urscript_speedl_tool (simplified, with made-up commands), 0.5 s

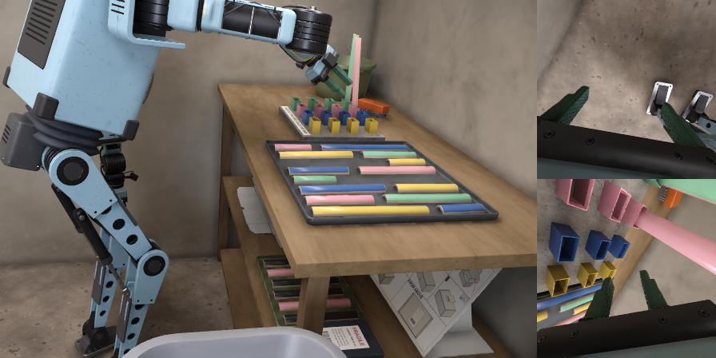R 252 329 1510, 78 63 1, 42 -54 73, 41. L -500 909 1693, 0 100 0, 61 0 -80, 110. Base. Camera 1287, 3 39 92, 100 -7 0

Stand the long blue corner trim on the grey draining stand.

right: speedl(in_tool([-0.096, -0.147, 0.026, 0.30, 0.00, 1.80]), a=5)
right: rq_move(160)
left: speedl(in_tool([0.000, 0.000, 0.000, 0.00, 0.00, 0.00]), a=5)
left: rq_move(0)
set_base([0.000, 0.000, 0.000])
